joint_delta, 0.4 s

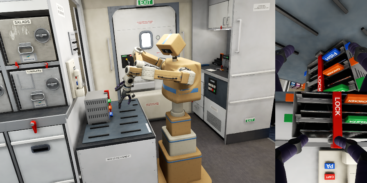R joints 123 10 -114 115 -72 -34 105, 522 -123 244, 83 3 -56, -3 100 2, 43, tips 0 -30 146, 0 30 146. L joints 105 11 -98 83 -70 7 26, 478 67 156, 21 -23 -95, 74 67 1, 91, tips 0 54 146, 0 -54 147. Torso joints 518. Base. Camera 560 1518 713, -13 -95 -30, -98 16 -8

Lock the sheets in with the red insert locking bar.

R526500461552512496551499t500500500i500500500 L520530493545501514517499i500500500 B500500500
